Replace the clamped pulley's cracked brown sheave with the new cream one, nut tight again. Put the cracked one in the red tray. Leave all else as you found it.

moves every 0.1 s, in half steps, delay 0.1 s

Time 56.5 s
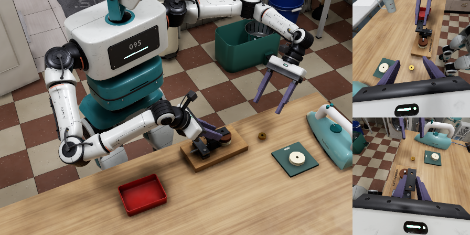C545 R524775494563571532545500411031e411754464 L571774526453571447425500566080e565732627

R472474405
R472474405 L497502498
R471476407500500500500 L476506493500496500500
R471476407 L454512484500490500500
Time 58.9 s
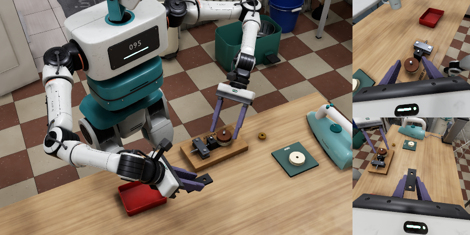C545 R507760437562571533546500411031e409737458 L532791510469571437411500545074e565736626

hold
hold
L499500502500500500460
L500500500500500500460
L500500500500500500460
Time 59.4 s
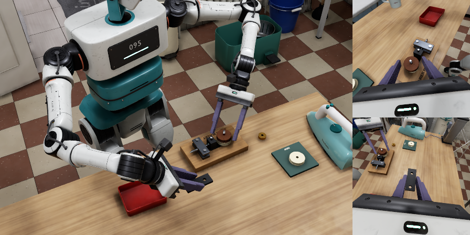C545 R507760437562571533546500411031e409737458 L532792510469571437411500545074e565736626

hold
hold
L500500500500500500460
L500500500500500500490
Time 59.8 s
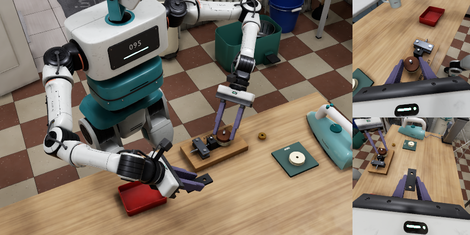C545 R507760437562571533546500411031e409737458 L532792509469571437411500545052e565737626

L500500500500500500490
L500500500500500500490
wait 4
L500476500
L500452500
R500498500 L498438499
L491440495
